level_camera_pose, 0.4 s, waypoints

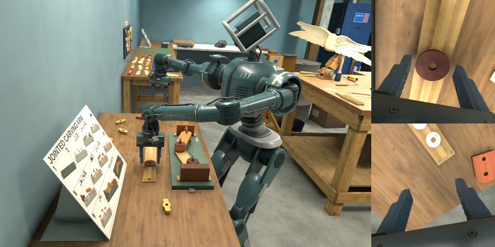R -120 470 1525, -2 100 -1, -95 -2 32, 60. L -112 598 1034, 0 100 -1, -100 0 -8, 58. Base. Camera 631, 2 38 93, 100 -6 0
R470618631498600499405498532060 L472649509500600499400500492058 B500500500

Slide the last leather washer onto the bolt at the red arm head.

L472651509500600499400500492058
